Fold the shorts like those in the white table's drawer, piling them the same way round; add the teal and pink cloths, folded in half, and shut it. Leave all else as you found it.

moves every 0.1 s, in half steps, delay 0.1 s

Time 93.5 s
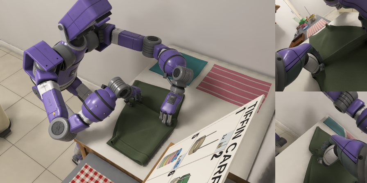C543 R484728469500600500554500584009t515539621i521562624m504565624r488563622e414711418 L524728443500600500554500584002t517456620i521441623m504437623r488438622e511685529

Ri499487496m501494499r500497500 Lt502484493i500513496m500504499r500503500
Rt503519491i500486495 Lt502483492i500514495m500504499r500503500
Rt504520491m500494498r500497499 Lt502483492m500504499r500503500
Rt504521491i500485495m500494498r500497499 Lt502482492i499515495m500504499r500503500
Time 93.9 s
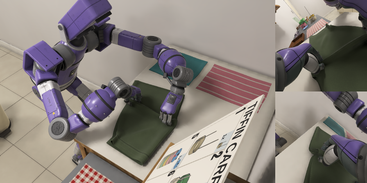C543 R484728469500600500554500584005t515541621i520561624m504562624r488562622e414711418 L524728443500600500554500584000t517455620i521441624m504441623r488440622e511685529

Rr500497499 Li499516495m500504499
Rm500494498r500497500 Lt502481491m500505499r500502499
Rt503522490i499484494m500493498r500496500 Li499517494r500503499
Lt502480490i498518493m501505498
Lm501505498
Lt502479490r500502500
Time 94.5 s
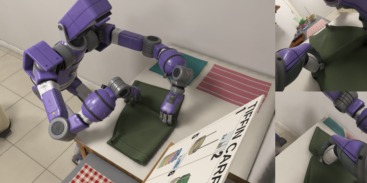C543 R484728469500600500554500584005t515541622i521561625m504561624r487560623e414711418 L524727443500600500554500584000t517455621i521441625m504443623r487444621e511685529

Lm500505498
L503506500
Ri499483494 Li500519493m500506498
Rm500493497 Lt502482491i500517493m500505498
Rt504523489 Lt501486494i500514495m500504499
Rr500497499 Lt501488495i500513495m500503499r500501500
Lt500493498i500510497m501502500r500499500
Lt499503501i500504499m500499501r500496500
Lt499510502i500499500m500497501r500494500
